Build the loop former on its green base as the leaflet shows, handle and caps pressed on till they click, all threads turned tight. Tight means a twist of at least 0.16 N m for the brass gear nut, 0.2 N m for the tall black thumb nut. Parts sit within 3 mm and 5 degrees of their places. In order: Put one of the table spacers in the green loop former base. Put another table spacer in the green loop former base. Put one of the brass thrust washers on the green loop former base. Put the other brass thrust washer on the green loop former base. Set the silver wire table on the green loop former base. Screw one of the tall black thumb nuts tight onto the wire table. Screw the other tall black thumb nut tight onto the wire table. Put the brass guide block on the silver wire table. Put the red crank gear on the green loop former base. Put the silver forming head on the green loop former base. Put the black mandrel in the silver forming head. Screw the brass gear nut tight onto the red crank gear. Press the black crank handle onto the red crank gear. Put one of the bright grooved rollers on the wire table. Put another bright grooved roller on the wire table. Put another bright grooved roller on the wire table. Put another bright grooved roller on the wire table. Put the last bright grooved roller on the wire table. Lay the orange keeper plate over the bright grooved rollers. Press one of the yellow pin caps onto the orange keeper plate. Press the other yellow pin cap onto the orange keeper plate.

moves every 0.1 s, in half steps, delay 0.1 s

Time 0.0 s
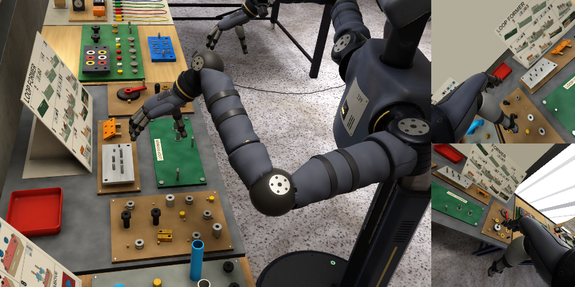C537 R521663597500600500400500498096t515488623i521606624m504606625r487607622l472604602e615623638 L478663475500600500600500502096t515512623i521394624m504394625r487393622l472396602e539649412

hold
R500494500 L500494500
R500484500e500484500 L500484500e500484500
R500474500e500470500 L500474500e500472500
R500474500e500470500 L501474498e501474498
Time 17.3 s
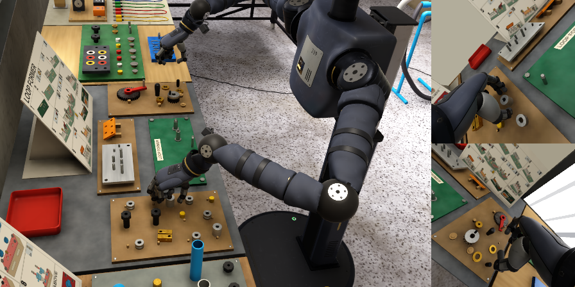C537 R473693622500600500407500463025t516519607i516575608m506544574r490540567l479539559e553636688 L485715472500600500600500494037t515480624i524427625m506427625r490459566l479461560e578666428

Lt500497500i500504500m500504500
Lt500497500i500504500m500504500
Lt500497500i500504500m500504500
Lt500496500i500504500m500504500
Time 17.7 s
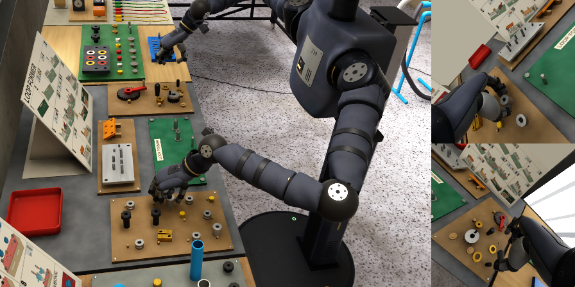C537 R473693622500600500407500463025t516519607i516575608m506544574r490540567l479539559e553636688 L485715472500600500600500494027t515475624i524433625m506432625r490459566l479461560e578666428

Lt500496500i500504500m500504500
Lt500496500i500504500m500504500
Lt500496500i500504500m500504500
Lt500501500i500499500m500504500
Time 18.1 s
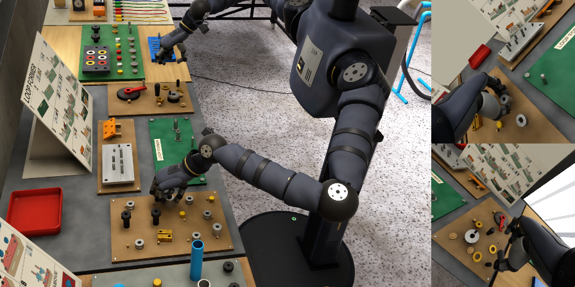C537 R473693622500600500407500463025t516519607i516575608m506544574r490540567l479539559e553636688 L485715472500600500600500494019t515471624i524437625m506437625r490459566l479461560e578666428

Lt500496499i499502500m500501500r500500499l500500499
Lt501490497i499504498m500502498r500500497l501500498
Lt501487496i499506498m500503498l501500497
L500488500t501490497i500504498r500500497
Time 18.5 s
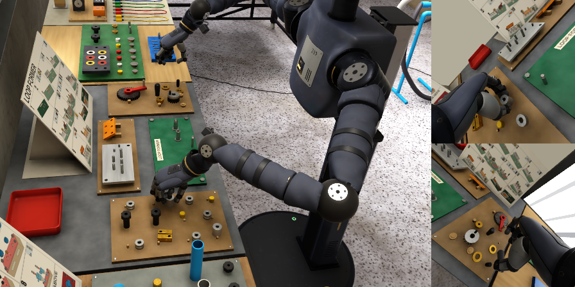C537 R473693622500600500407500463025t516519607i516575608m506544574r490540567l479539559e553636688 L485715472500600500600500494018t515471624i523438625m506438625r490459565l479461559e578666427

L501468503i499506499m500505499r500500497l501500497
L502448512r500500497e488478493
L504434526t501491498m500505498r500500497l501500498
L510440552t501490498r500500497l500500498
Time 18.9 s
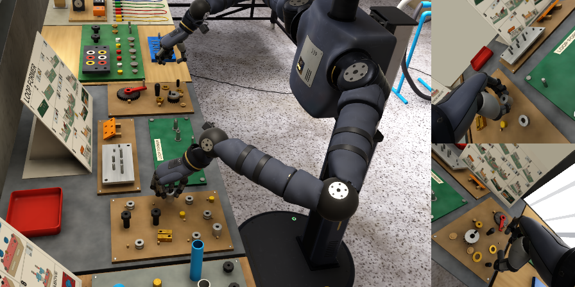C537 R473694622500600500407500463025t516519607i516575608m506544574r490540567l479539559e553636688 L485709473500600501600500494016t515470624i524438626m506438625r490460562l479461556e577664427

L514456580i499506498l500500498
L515476596t501488497m500505498r500499497l500499498
L518490601t501486496i499507498m500506498
L517498603l500499499
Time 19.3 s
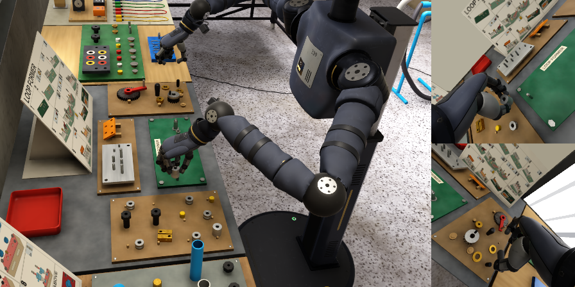C537 R473693622499600500407500463025t516519607i516575608m506544574r490540567l479539559e553636688 L488699488500600500600500494016t515470624i524438625m506438625r491460559l479461553e569664430

L518500601r499499499l500499499
L519500602r499499499
L519498602l500499499e437518560
L518500601e439518565
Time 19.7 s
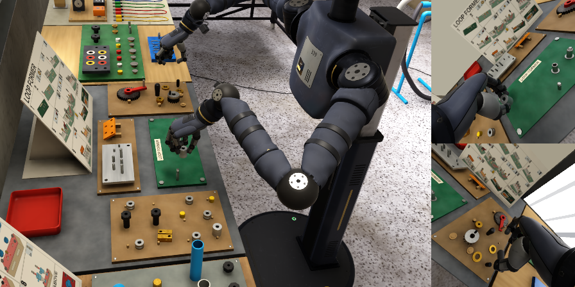C537 R473693622500600500407500463025t516519607i516575608m506544574r490540567l479539559e553636688 L492699509500600500600500494016t515469624i524438626m507438625r490458557l479459552e557671440

L517502598t502486496r500499499l500499499e444518570
L517504588e455518565
L514504574502500501500e465514557
L510508552504500502500
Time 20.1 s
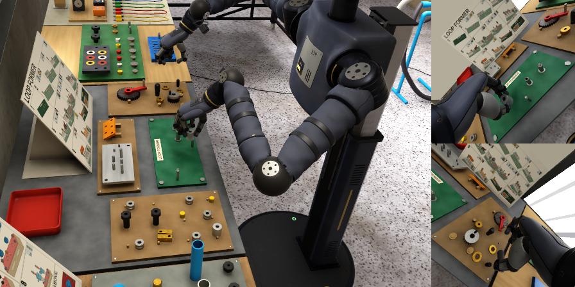C537 R473693622500600500407500463025t516519607i516575608m506544574r490540567l479539559e553636688 L496699530500600500600500494016t515469624i524438626m507438625r490458556l478458551e546674454

L507512534504502502500
L504510517504500502500
hold
hold
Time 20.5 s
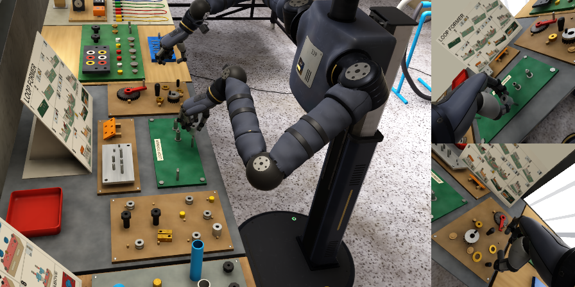C537 R473693622500600500407500463025t516519607i516575608m506544574r490540567l479539559e553636688 L497701538499600503600501494016t515469624i524438626m507438625r490457556l478458551e543677461

hold
hold
L501504498499502502500
L501506498
L501508498
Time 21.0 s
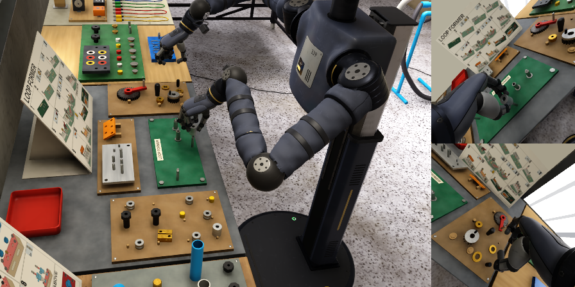C537 R473693622500600500407500463025t516519607i516575608m506544574r490540567l479539559e553636688 L497702538498600503600502494016t515469624i524438626m507438625r490457556l478458551e544677460

L500508500498500499500
L500508500
L500506500
L501506498
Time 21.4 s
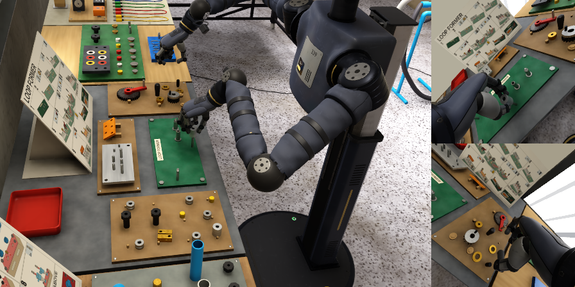C537 R473693622500600500407500463025t516519607i516575608m506544574r490540567l479539559e553636688 L497704538498600502600502494016t515469624i524438626m507438625r490457556l478458551e544678460

L501506498
L500506500
L500506500
L500510500
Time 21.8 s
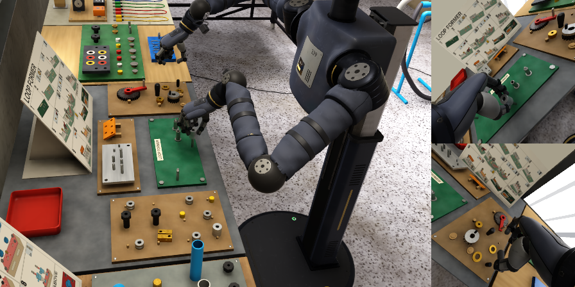C537 R473693622500600500407500463025t516519607i516575608m506544574r490540567l479539559e553636688 L497705538498600502600502494016t515469624i524438626m507438625r490457556l478458551e545678460

L500514500
L500516500
L500518500
L500518500t503487497m499507497
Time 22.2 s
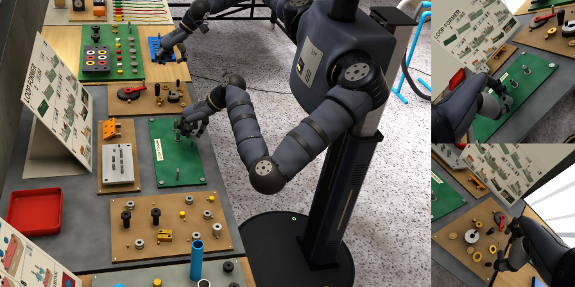C537 R473693622500600500407500463025t516519607i516575608m506544574r490540567l479539559e553636688 L497708538498600502600502494016t515469624i524438626m507438625r490457556l478458551e546679460

L500516500
L502516501
L502516501
L500516500
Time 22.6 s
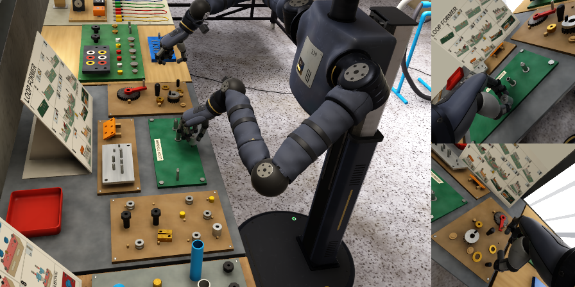C537 R473693622500600500407500463025t516519607i516575608m506544574r490540567l479539559e553636688 L497712538498600502600502494016t517469625i524438626m506439625r490457556l478458551e547681460

L500516500t501486496m500505498
L500512500
L501508498
hold
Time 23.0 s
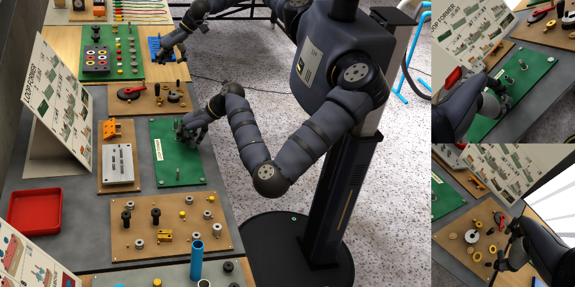C537 R473693622500600500407500463025t516519607i516575608m506544574r490540567l479539559e553636688 L497715538498600502600502494016t516469625i524438626m506439625r490457556l478458551e548682460

hold
Lt500490497i499506498m500504498
Lt500497499i500502499m500501499
Lt500501500i500499500m500499500
Lt500502500i500498500m500498500
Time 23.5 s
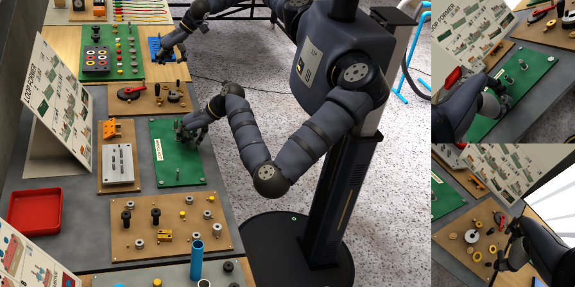C537 R473693622500600500407500463025t516519607i516575608m506544574r490540567l479539559e553636688 L497715538498600502600502494016t516470624i524438626m506439625r490457556l478458551e548683460

Lt500503500i500497500m500497500
Lt500504500i500496500m500496500
Lt500509500i500489500m500490500r500500503l500502504
Lt499508500i500491500r500501504l500501503
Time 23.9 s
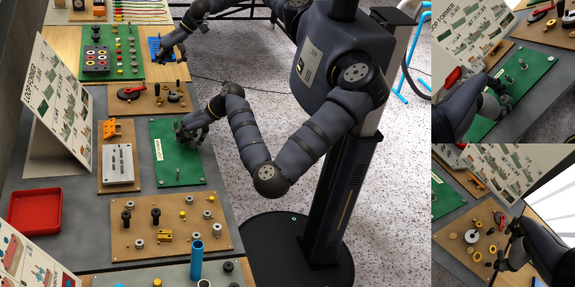C537 R473693622500600500407500463025t516519607i516575608m506544574r490540567l479539559e553636688 L497715538498600502600502494025t516474625i524433626m506434625r490457556l478458551e548683460

Lr500502507l501502506
Lm500497501r500501504l500501503
Lr500499504l500500503
Lr500500502l500500502
